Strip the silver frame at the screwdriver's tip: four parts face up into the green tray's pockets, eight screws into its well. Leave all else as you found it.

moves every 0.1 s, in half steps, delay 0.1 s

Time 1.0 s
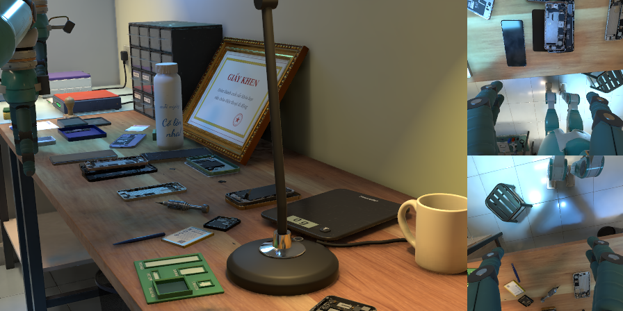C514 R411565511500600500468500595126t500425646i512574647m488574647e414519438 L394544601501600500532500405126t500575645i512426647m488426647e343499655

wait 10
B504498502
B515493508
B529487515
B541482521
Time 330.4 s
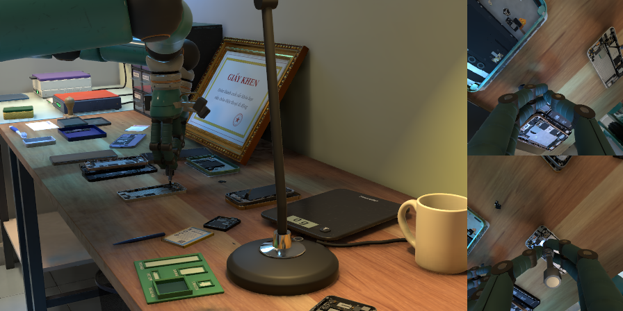C514 R465582561500600499470500405004t500490645i512510646m488512645e469505489 L460588599481595477466472410000t500506645i512496646m488497646e401526635

Rt500513494m500487495
hold
R502502500
R502504500
R500504500
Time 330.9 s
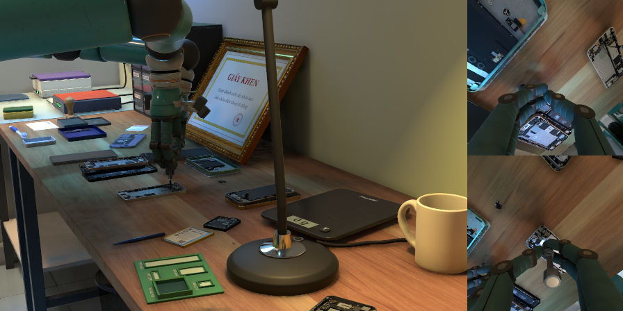C514 R465582561500600500470500405004t500490645i512510646m488512646e469505489 L460588599481595477466472410000t500506645i512496646m488497646e401526635

R500504500
R500504500
R500506500
Rt500515493i500491496m500485494
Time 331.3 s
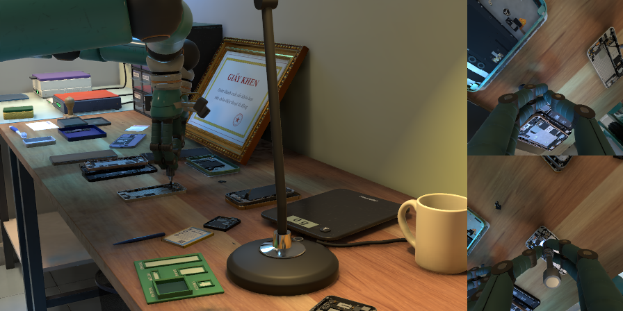C514 R465582561500600500470500405004t500490645i512510646m488512646e469506489 L460588599481595477466472410000t500506645i512496646m488497646e401526635

Rt500517491i500489495m500484492
Rt500519490i500487495m500482492
Ri500488495
hold
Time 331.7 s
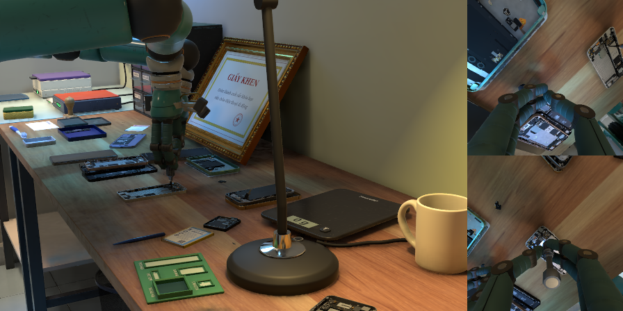C514 R465582561500600500470500405004t500490645i512510646m488512645e469506489 L460588599481595477467472410000t500506645i512496646m488497646e401526635

hold
hold
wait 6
R500500500
R500498500
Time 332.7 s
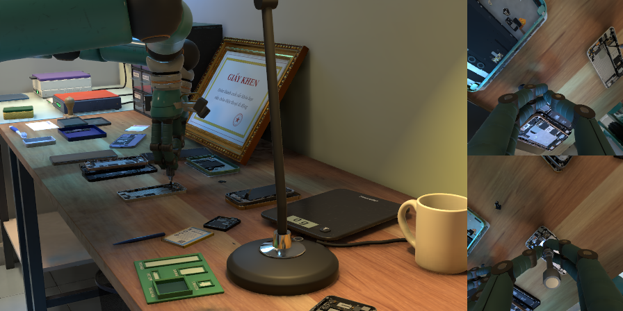C514 R465582561500600500470500405004t500490645i512510646m488512645e469506489 L460588599481595477466472410000t500506645i512496646m488497646e401526635

hold
Rt500514494i500492497m500487495
Rt500513494
R500502500e499494504
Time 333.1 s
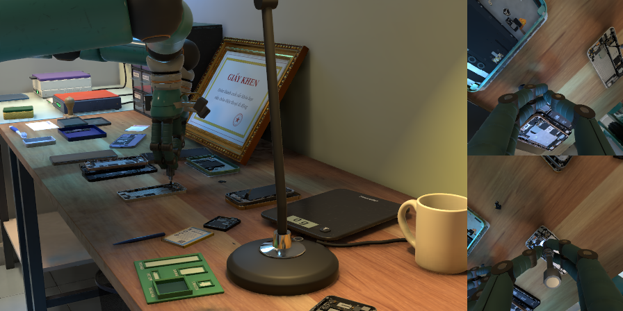C514 R465582561500600499470500405004t500490645i512510646m488512646e469506489 L460588599481595477466472410000t500506645i512496646m488497646e401526635

R500504500
hold
R500506500
Rt500516493i500491496m500485494
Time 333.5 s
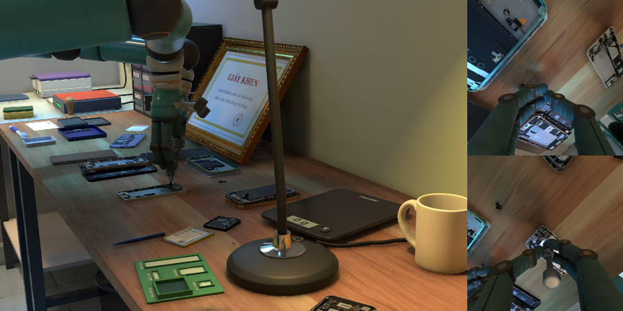C514 R465582562500600500470500405004t500490645i512510646m488512646e469505490 L460588599481595477466472410000t500506645i512496646m488497646e401526635

Rt500518491i500489495m500484493
Rt500519490i500488495m500482492
hold
Rt500519490
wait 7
R500502500
hold
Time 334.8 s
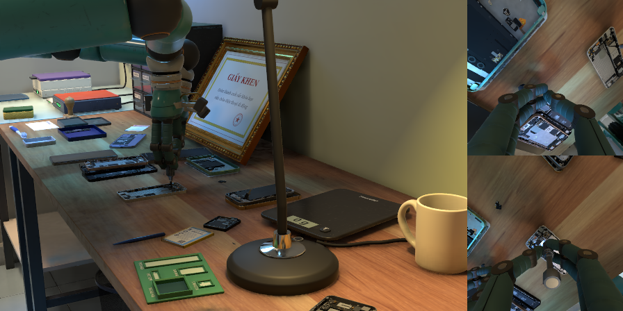C514 R465582562500600500470500405004t500490645i512510646m488512646e469505490 L460588599481595477466472410000t500506645i512496646m488497646e400526635

R500500500
R500498498t500514494i500492497m500486494
R500496500t500513494m500487494
R500492500
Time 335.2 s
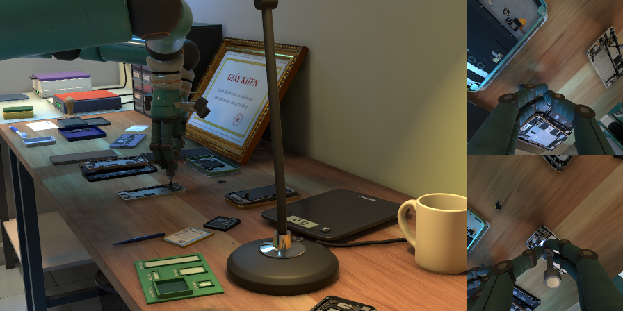C514 R465582561500600499470499405004t500490645i512510646m488512646e469505490 L460588599481595477467472410000t500506645i512496646m488497646e401526635

R498488500
R500488500500506500500
R502492500502540500500
R502498498502580500500e500494498
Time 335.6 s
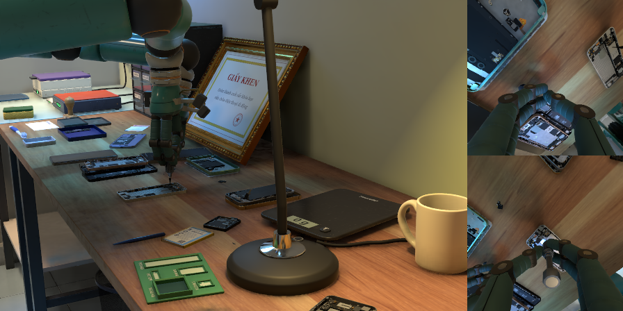C514 R465580562500600500468500405004t500490645i512510646m488512646e469504489 L460588599481595477466472410000t500506645i512496646m488497646e400526635

R499500496500598500500
R500500498500602500500t500516493i500491496m500485494
R500498498500602500500t500518491i500489495m500484493e498490502
R500500498500602500500t500520490i500487494m500482492
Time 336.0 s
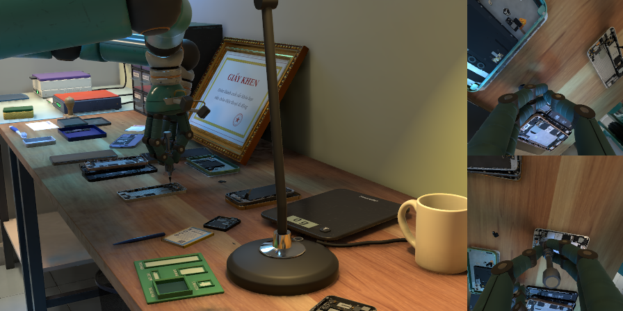C514 R465580561500600500417500444004t500490645i512510646m488512646e469503489 L460588599481595477467472410000t500506645i512496646m488497646e401526635

R500500498502602500500
R497500496502604500500t500519490e498488500
R498500498500604502500
R498498500500602502500
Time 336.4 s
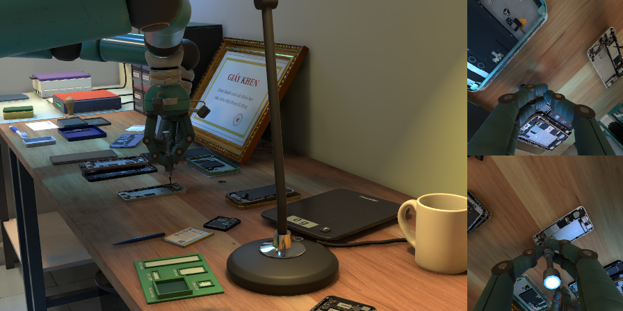C514 R465580560500600500401500516004t500490645i512510646m488512646e469501489 L460588599481595477467472410000t500506645i512496646m488497646e401526635

R498500498500602500500
R498500498500602500500e498490500
R498500500502602500500
R496500503502604500500
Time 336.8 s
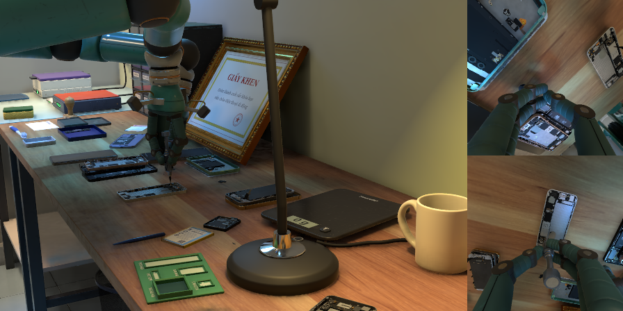C514 R464580560500600500439500579004t500490645i512510646m488512646e468500489 L460588599481595477467472410000t500506645i512496646m488497646e401526635

R496502501500604500500e497488507
R498500500500596500500
R498498502500560500500
R500500500500522500500
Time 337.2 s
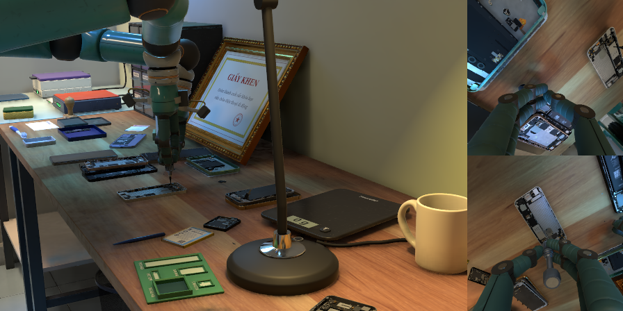C514 R464580560500600500514500599004t500490645i512510646m488512646e468497490 L460588599481595477466472410000t500506645i512496646m488497646e401526635

Rt500517492i500490496m500484493
Rt500513494i500493497m500487495
hold
Ri500492497
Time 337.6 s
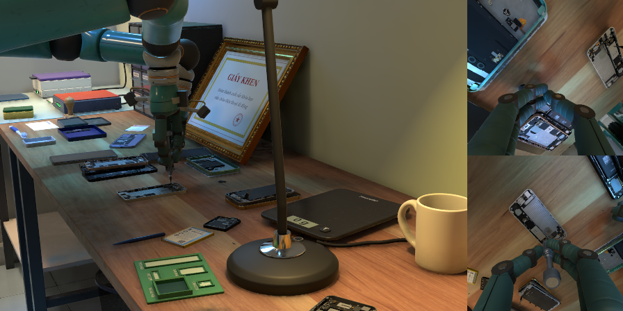C514 R464580560500600500518500598004t500490645i512510646m488512646e468497490 L460588599481595477466472410000t500506645i512496646m488497646e401526635

hold
hold
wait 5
R498500502500544500500
R498500502502588500500e497488507
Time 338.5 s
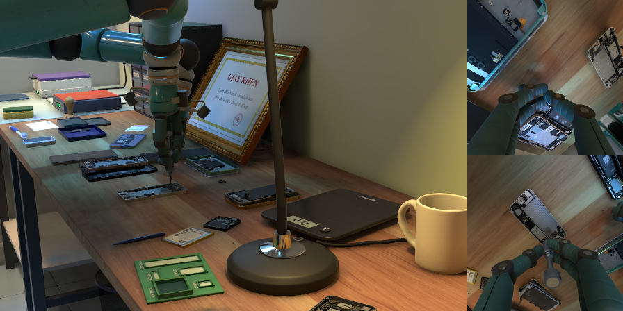C514 R464580561500600500530500595004t500490645i512511646m488512646e468497490 L460588599481595477467472410000t500506645i512496646m488497646e401526635

R499500504502606500500t500514493i500491496m500485494
R499498504502606500500t500516492i500489496m500484493
R500498502500606502500t500518491i500488495m500482492e499492506
R500498502500606502500t500519490i500487495
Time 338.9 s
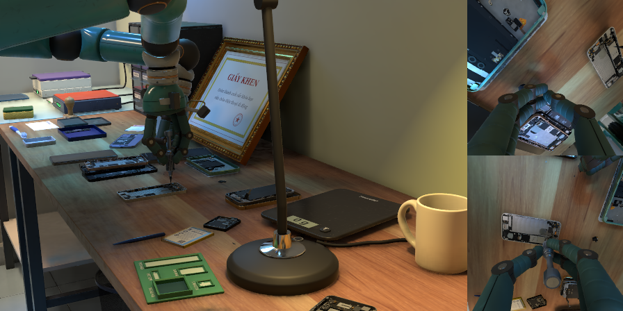C514 R464580561500600500588500547004t500490645i512510646m488512646e467495491 L460588599481595477467472410000t500506645i512496646m488497646e401526635

R501500504502606500500e495488507
R501502504502606500500
R502500502500606500500e495486507
R504498501500606500500
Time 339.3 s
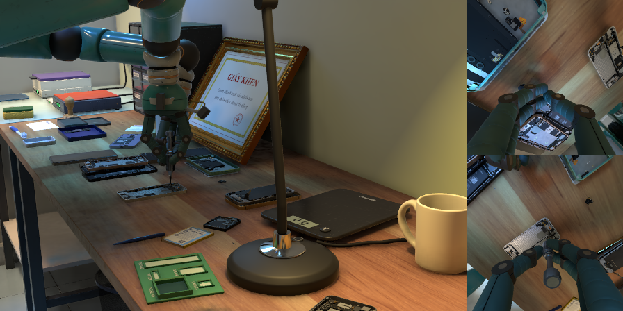C514 R464580562500600500598500481004t500490645i512510646m488512646e467494492 L460589599481595477467472410000t500506645i512496646m488497646e401526635

R502500502500606500500
R502500500502598500500e495486505
R502504502502562500500
R500508500500524500500
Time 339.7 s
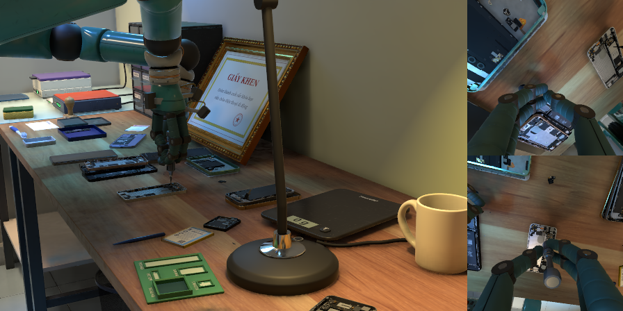C514 R464580562500600500559500419004t500490645i512510646m488512646e465490494 L460589599481595477467472410000t500506645i512496646m488497646e401526636

R500510500t500517491i500490495m500484492
R500510500t500513494i500492497m500487495
R500506500
R500504500
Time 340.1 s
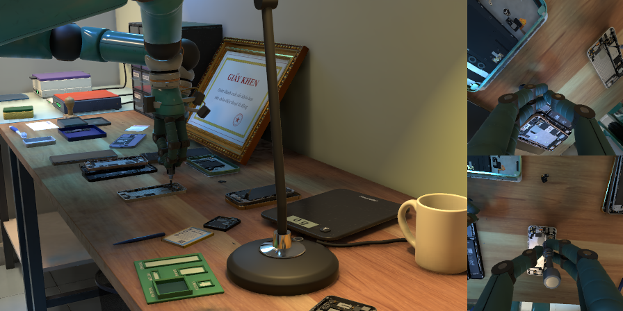C514 R464582562500600500557500418004t500490645i512510646m488512646e466491495 L460588599481595477467472410000t500506645i512496646m488497646e401526636

R500504500m500486494
R500504500
hold
hold
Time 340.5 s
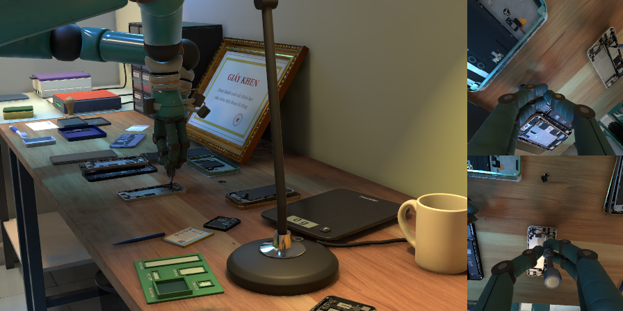C514 R464583562500600500557500418004t500490645i512510646m488512646e466492495 L460588599481595477466472410000t500506645i512496646m488497646e401526636

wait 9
R500496500
R500492500
R500492500
hold
hold
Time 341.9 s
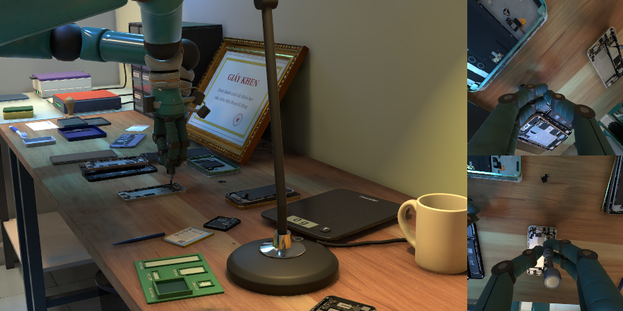C514 R464582562500600500557500418004t500490645i512510646m488512646e466491494 L460588599481595477466472410000t500506645i512496646m488497646e401526636

R500500498
hold
R500502498
R500504500
R500506500
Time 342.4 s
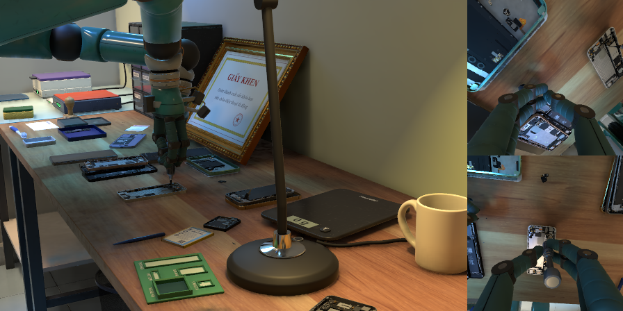C514 R464582562500600500557500418004t500490645i512510646m488512646e466491494 L460588599481595477467472410000t500506645i512496646m488497646e401526636

hold
R500504500
hold
Rt500514493i500491496
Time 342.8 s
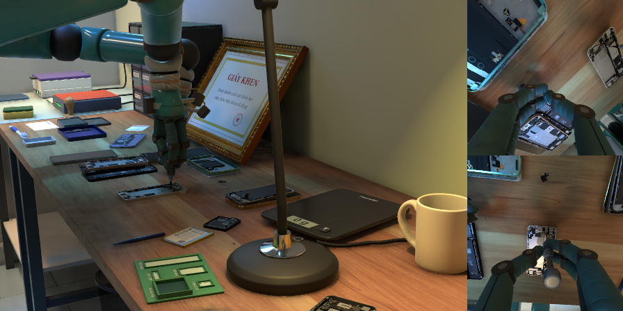C514 R464582562500600500557500418004t500490645i512510646m488512646e466492494 L460588599481595477466472410000t500506645i512496646m488497646e401526636

Rt500516492i500489495m500484493
Rt500518490i500488494m500483492
Rt500519490i500487494m500482492
hold
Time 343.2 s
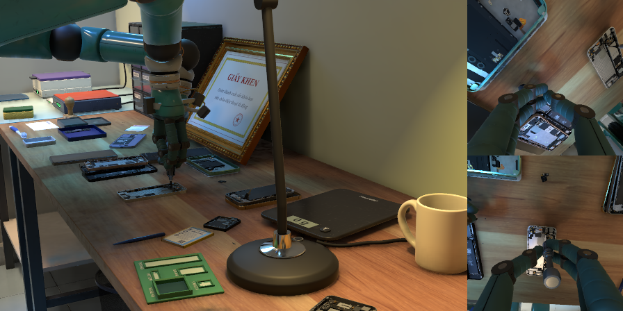C514 R464583562500600500557500418004t500490645i512510646m488512646e466492494 L460588599481595477467472410000t500506645i512496646m488497646e401526636

hold
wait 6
R498502500500470500500
R498502500500440500500
R498502498498416500500e503508495
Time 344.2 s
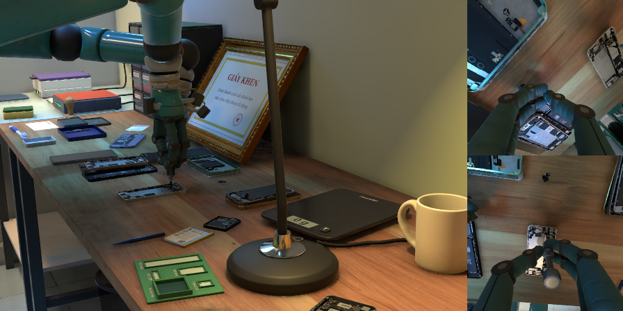C514 R464583562500600500568500427004t500490645i512510646m488512646e466493494 L460588599481595477466472410000t500506645i512496646m488497646e401526636

R498502498498404500500
R498504498500398500500
R497504496500398500500e505512493
R497498496500398500500
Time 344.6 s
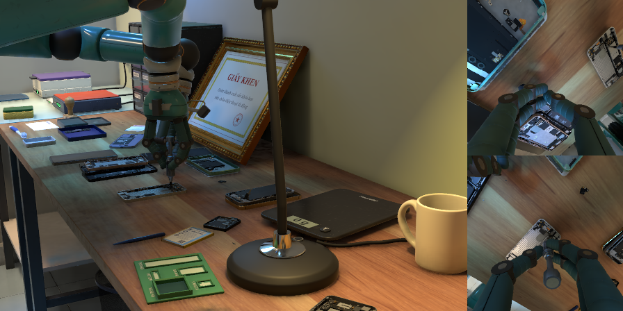C514 R464583562500600500598500479004t500490645i512510646m488512646e467495493 L460588599481595477466472410000t500506645i512496646m488497646e401526635

R498498498498398500500e502504498
R500500498498396500500
R500500498500404500500
R500500498500440500500
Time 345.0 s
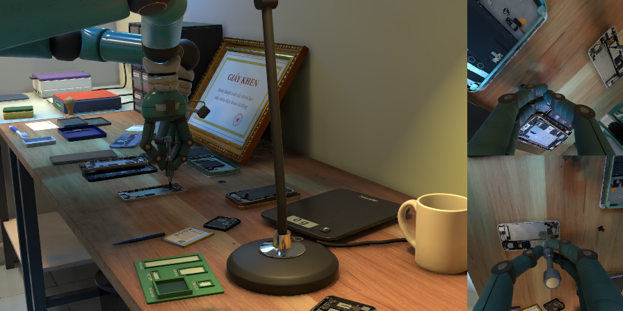C514 R463583561500600500585500552004t500490645i512510646m488512646e467496492 L460588599481595477467472410000t500506645i512496646m488497646e401526635

R500500498
R500500500500496500500t500517492i500490496m500484493
Rt500513494i500493497m500487494
hold
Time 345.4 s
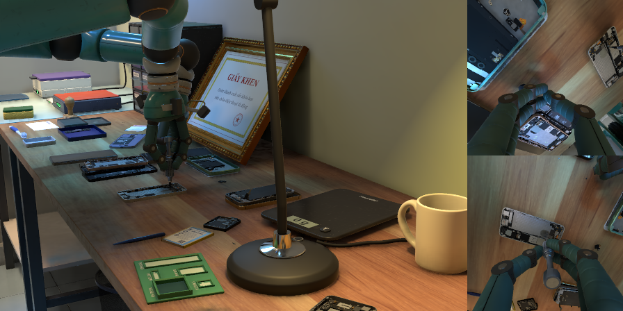C514 R463583561500600500568500573004t500490645i512510646m488512646e468498491 L460588599481595477467472410000t500506645i512496646m488497646e401526635

hold
Ri500492497
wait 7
R500494500
R500490500
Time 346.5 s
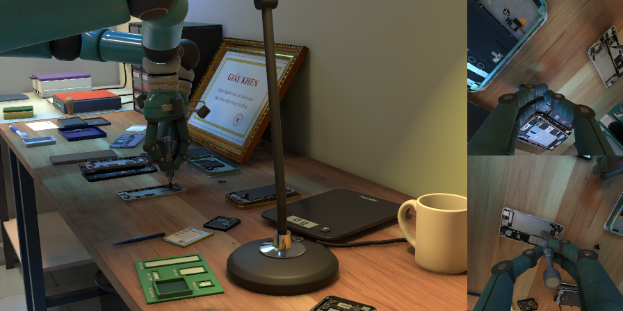C514 R463583561500600500569500573004t500490645i512510646m488512646e468497491 L460588599481595477466472410000t500506645i512496646m488497646e401526635

R500492500
hold
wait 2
R500502500
hold
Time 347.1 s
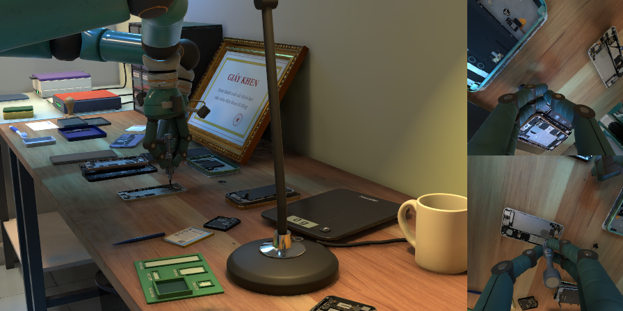C514 R463582561500600500568500573004t500490645i512510646m488512646e468497491 L460588599481595477466472410000t500506645i512496646m488497646e401526635

R500504500
R500504502
R500504500
R500504500
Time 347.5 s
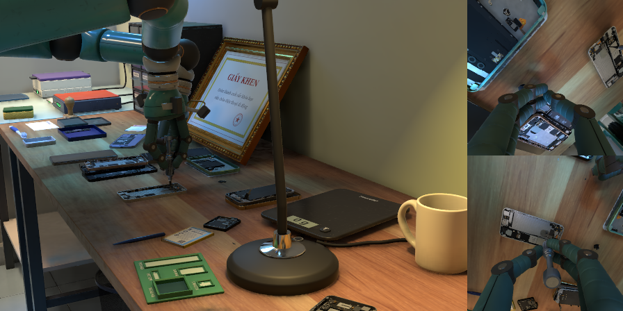C514 R463583561500600500569500573004t500490645i512510646m488512646e468498491 L460588599481595477467472410000t500506645i512496646m488497646e401526635

hold
hold
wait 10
R500494500
R500490500e498490500
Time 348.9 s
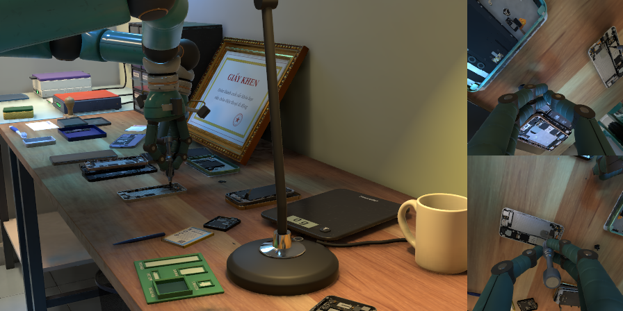C514 R463583561500600500569500573004t500490645i512510646m488512646e468498491 L460588599481595477467472410000t500506645i512496646m488497646e401526635

Re498488500
hold
R502500498
R503500495
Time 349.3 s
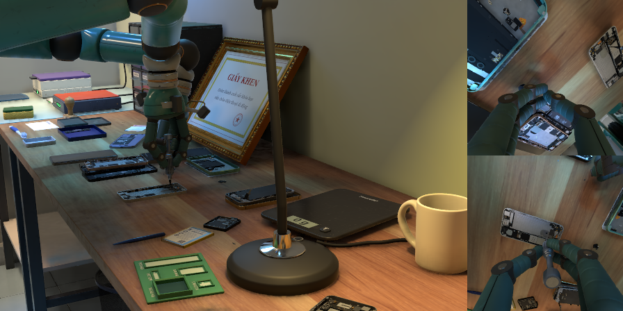C514 R463582561500600500569500573004t500490645i512510646m488512646e467496491 L460588599481595477467472410000t500506645i512496646m488497646e401526636

hold
R500504498
R500504500
R500504500
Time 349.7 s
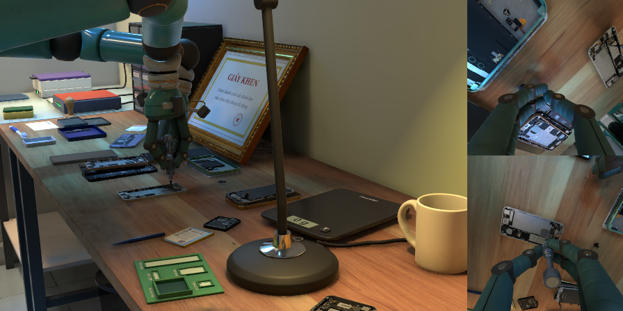C514 R464582560500600500569500573004t500490645i512510646m488512646e468496491 L460588599481595477467472410000t500506645i512496646m488497646e401526635

R500504500
hold
hold
R500504500t500515493i500490496m500485494
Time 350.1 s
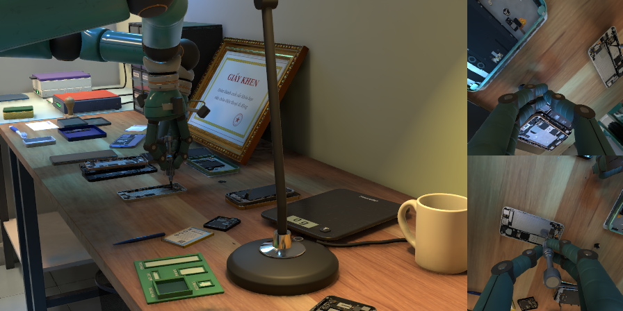C514 R464582560500600500569500573004t500490645i512510646m488512645e468497491 L460588599481595477466472410000t500506645i512496646m488497646e401526635

Rt500517491i500489495m500484493
Rt500519490i500487494m500482492
hold
hold
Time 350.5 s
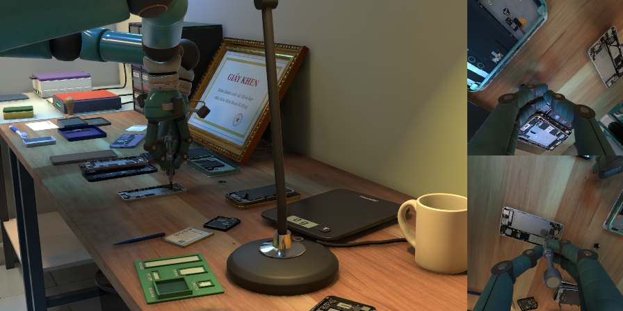C514 R464583560500600500569500573004t500490645i512510646m488512645e468497491 L460588599481595477466472410000t500506645i512496646m488497646e401526635

hold
hold
hold
hold
